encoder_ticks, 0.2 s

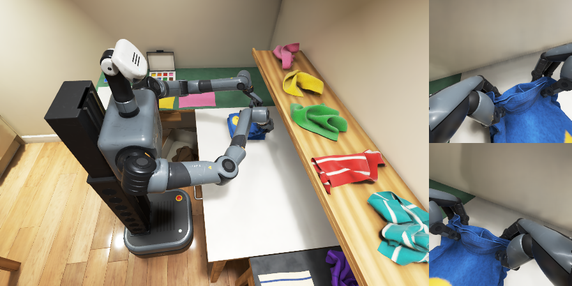R joints 72 9 -65 64 52 -60 77, 649 194 891, -20 40 -89, 98 5 -20, 2, tips 16 42 122, 25 60 125, 6 62 125, -13 55 121. L joints 30 51 -16 91 64 -74 34, 644 304 889, -16 -41 -90, -98 -5 20, 0, tips 16 -43 121, 24 -57 125, 6 -61 124, -13 -48 119. Torso joints 603. Base. Camera 242 -573 1721, 13 63 -77, 99 -14 5
2872,2153,1313,2780,2643,1360,2924,2,16,42,122,25,60,125,6,62,125,-13,55,121,2389,2625,1871,3084,2778,1204,2429,0,16,-43,121,24,-57,125,6,-61,124,-13,-48,119,603,0,0,2048

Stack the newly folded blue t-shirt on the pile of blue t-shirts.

2881,2158,1292,2776,2642,1383,2933,8,17,27,124,26,72,126,6,77,126,-15,73,123,2386,2622,1873,3081,2772,1226,2414,7,17,-28,123,25,-71,126,6,-77,125,-15,-72,123,603,0,0,2048
